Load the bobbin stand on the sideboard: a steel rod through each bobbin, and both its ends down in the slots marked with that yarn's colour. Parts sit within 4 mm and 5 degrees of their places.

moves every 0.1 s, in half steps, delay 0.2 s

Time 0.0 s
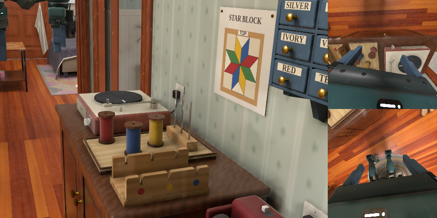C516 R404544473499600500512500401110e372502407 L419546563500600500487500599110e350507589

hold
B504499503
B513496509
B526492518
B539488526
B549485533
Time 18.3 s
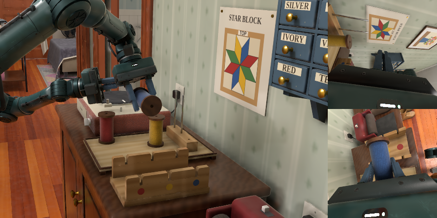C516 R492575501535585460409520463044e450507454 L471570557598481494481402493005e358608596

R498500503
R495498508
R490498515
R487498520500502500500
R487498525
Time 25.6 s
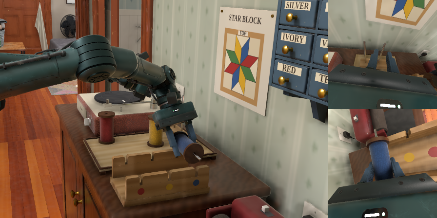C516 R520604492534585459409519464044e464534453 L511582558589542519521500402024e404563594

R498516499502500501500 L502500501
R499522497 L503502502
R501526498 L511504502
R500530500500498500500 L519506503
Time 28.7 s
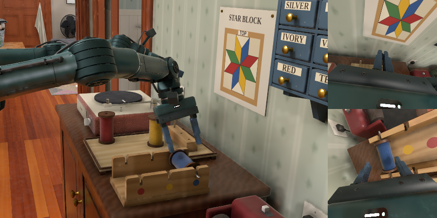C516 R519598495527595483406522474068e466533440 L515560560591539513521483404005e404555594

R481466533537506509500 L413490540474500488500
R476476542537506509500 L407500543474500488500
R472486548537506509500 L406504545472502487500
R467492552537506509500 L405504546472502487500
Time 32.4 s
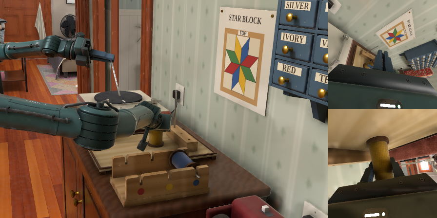C516 R499609557512550586401500513044e468568440 L459557586599516496509430429005e337560618

hold
R500502500500500500500
L502500501
hold
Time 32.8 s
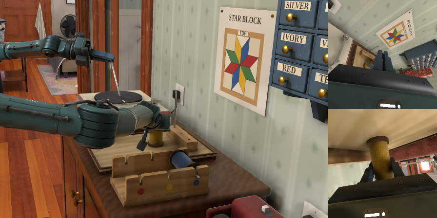C516 R499609557512550586401500514044e468567440 L459557586599516496509430429005e337560618

hold
hold
R500494500
R500486500497500498500
R499472497492498497500
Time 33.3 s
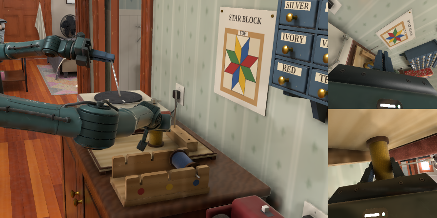C516 R499609556512550586401500514044e468567440 L459557586599517496509430429005e337560618

R498462496488496497500
R499456494480496494500
R498452492471496494500
R499450490468494491500
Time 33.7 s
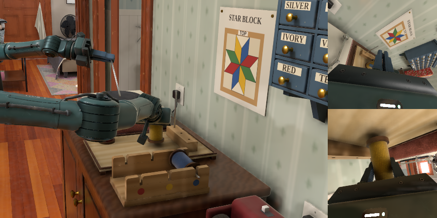C516 R499603556512556582401503512044e469559441 L459557586599516496509430429005e337560618

R500452488466494490500
R499452487465494492500e489434533
R500452486465494492500
R498458480466494490500 L501504494494502499500
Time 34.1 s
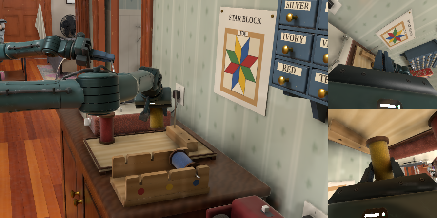C516 R498592553512576564401511505044e468545447 L459557586599517496509430429005e337560618

R496466472466496490500 L503508488489502495500
R497472460465496492500 L506512483482500491500
R495480452465494492500 L509518478474500488500
R495488445465494492500 L513522472470502488500
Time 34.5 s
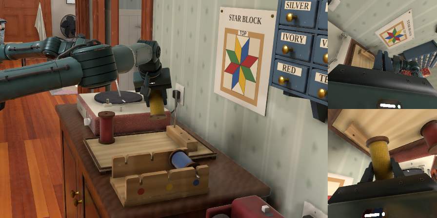C516 R498584548515588546402517499044e465534452 L460558585599514494507426433005e338562618

R494492442465494492500 L514522471468502487500
R493492439465494492500 L512522470467500484500e520554491
R493492439466494490500 L511524471467500484500e518564486
R494492437466494490500 L511522471467500484500
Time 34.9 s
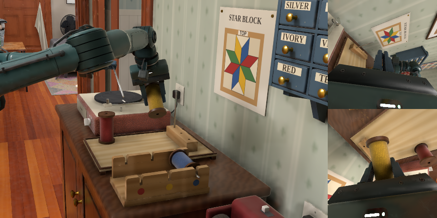C516 R496582536518596522403521489044e463528452 L462562579600503492499413451005e341572616

R493490439465494492500 L513522472466500486500
R493490439465496492500 L513522472466500486500
R493490439465496492500 L513522472471500486500
R494488437465494492500 L515518469477500488500
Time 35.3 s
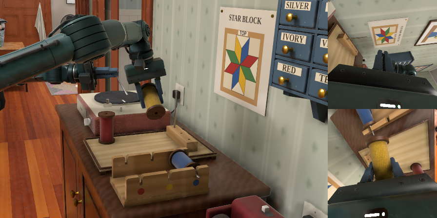C516 R495580523524597498405523479044e461522452 L465567572599491492489404474005e346589610

R495486440466494490500 L516512463482500491500
R494488442468494491500 L519506455487500494500
R495488445469496493500 L520504453
R495490455473496495500 L518502460
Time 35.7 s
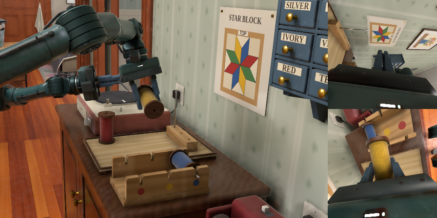C516 R493577510530592475408522469044e459518451 L468571564598482494481402491005e352604600

R497492467479498496500e489484503 L513502468
R499496483489498498500 L506500483
hold
hold
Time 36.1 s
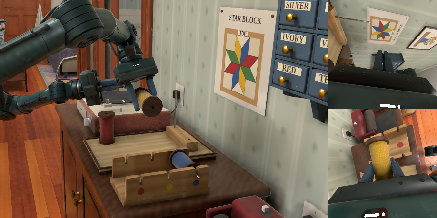C516 R492575501534585460409519463044e457515451 L471571556598481495481402492005e357607596

hold
hold
hold
R497500501
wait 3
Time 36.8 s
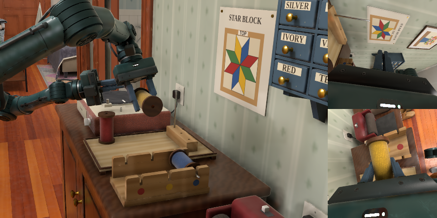C516 R492575501534585460409519462044e457515451 L471571556598481495481402492005e357607597

R498500503
R495502508
R490504515498502499500
R489504521
R487502525
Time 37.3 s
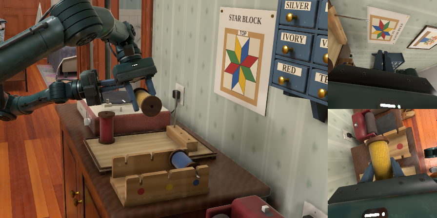C516 R491576502534585460409519463044e457515453 L471571556598481495481402492005e357607597

R487502525502500501500
R492500521
R494498517
R493496515
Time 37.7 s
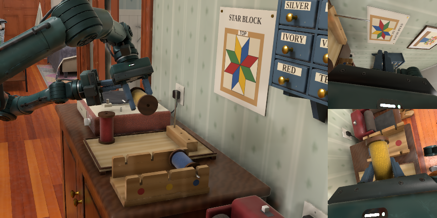C516 R489576507534585459409519463044e456516457 L471571556598481495481402492005e357607597

R494496513
R495498511
R497498508
R498498503
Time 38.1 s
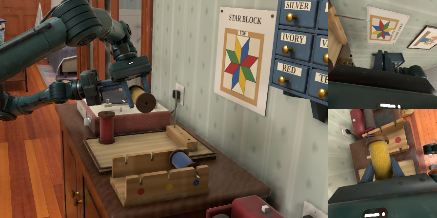C516 R487576510534585460409519463044e455516460 L471571556598481495481402492005e357607597

hold
hold
hold
L504500490
L508500479
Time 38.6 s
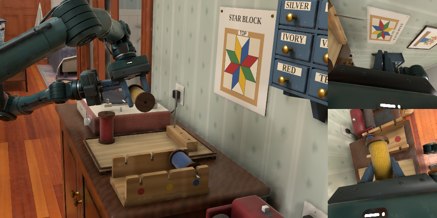C516 R487575511534585460409519463044e455517460 L471571556598481495481402492005e357607597

L516500463
L522500450
L525500438
L528500433
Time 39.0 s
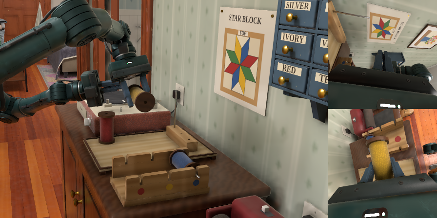C516 R487575511534585460409519463044e455516460 L473571550598481495481402492005e364610592

L529500431
L527500434
L523500444
L519500455
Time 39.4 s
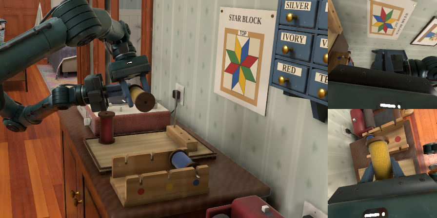C516 R487575511534585460409519463044e455516460 L479571536598481495481402492005e375615581

L512500470
L506500483499500502519
hold
hold
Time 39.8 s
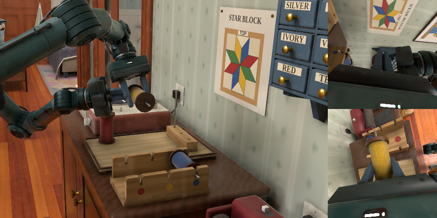C516 R487575511534585460409519463044e455516460 L483571527598481495481402492006e380616575

hold
hold
hold
R505498492 L496500510
R509494478 L493500519
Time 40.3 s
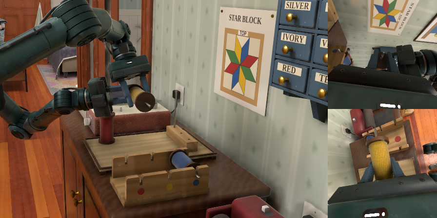C516 R487575511534585460409519463044e455516460 L483571527598482495481402492024e380616575

R518490460 L489500533504500500500
R524490447 L488500542510502504500
R530502441 L492500547516500508500
R531518444 L498500548524500510500
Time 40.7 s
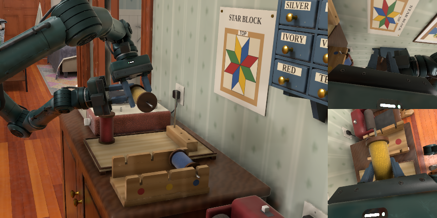C516 R491574503534585460409519463044e456515453 L481571533598483494482402489024e377614582

R531540454 L503500547530500512500
R531558463498502499500 L507500545534500514500
R531570470 L508500543534500517500
R528572475 L509500546534498517500
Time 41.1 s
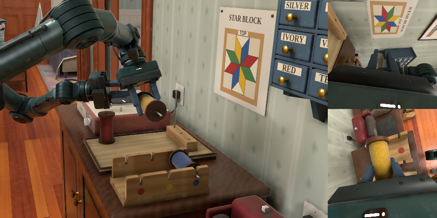C516 R496580493534585460409519464044e460518444 L481571543599491492489405471024e375601596

R521566478e512524489 L507500545535498515500
R515560483 L507502545535500515500
R509550489 L507502545534500517500
R505540492 L509500546534500517500
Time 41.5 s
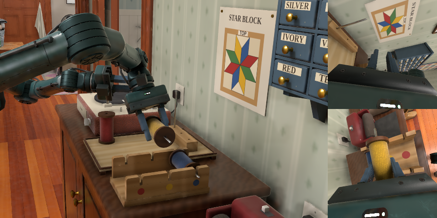C516 R501595488534585459409519464044e463525442 L483571552600505492500415447024e374587606

R503528492 L507500545535500515500
R500518496 L507500545535500515500
R500508500 L509502541534498517500
L514504537533498516500
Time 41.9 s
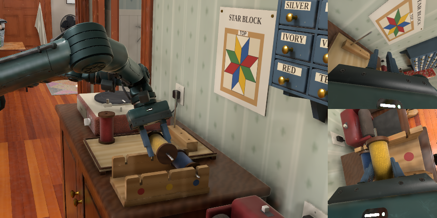C516 R502603486534585459409519464044e464528442 L485572562598518495509433427024e373574612

L521510527535500515500
L528516520535500515500
L534520510535498515500
L539522506535498515500
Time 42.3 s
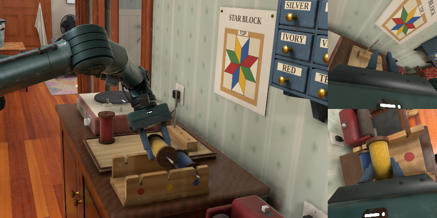C516 R502604486534585459409519464044e464528442 L489573570596529502515456412024e377567612

L539524501533500516500
L539522501533500516500
L538520503529498514500
L536520503524498510500
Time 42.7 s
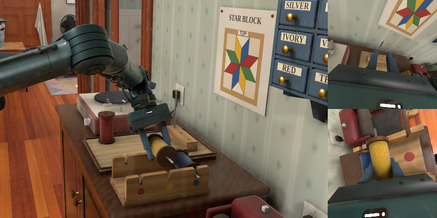C516 R502604486534585459409519464044e464528442 L497578571592538511519482404024e387563607

L530518505516500508500
L523512505510500504500
L512506503
hold
